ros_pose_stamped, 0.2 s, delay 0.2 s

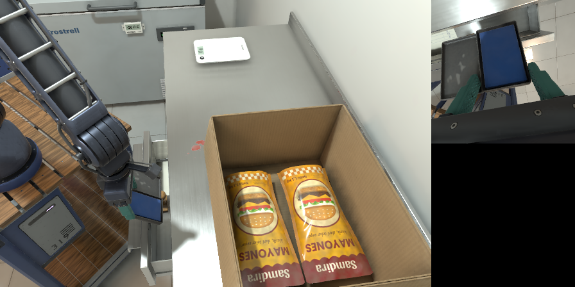R 616 37 974, 3 4 -100, 69 -72 -1, 75. Camera 1012 -146 1635, -39 52 -76, 79 61 0
pose: {position: {x: 0.6160, y: 0.0365, z: 0.9744}, orientation: {x: -0.928, y: -0.372, z: -0.019, w: 0.012}}
gripper: {position: 0.0751}

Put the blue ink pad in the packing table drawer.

pose: {position: {x: 0.6251, y: 0.0282, z: 0.9469}, orientation: {x: -0.925, y: -0.381, z: -0.008, w: 0.004}}
gripper: {position: 0.0648}
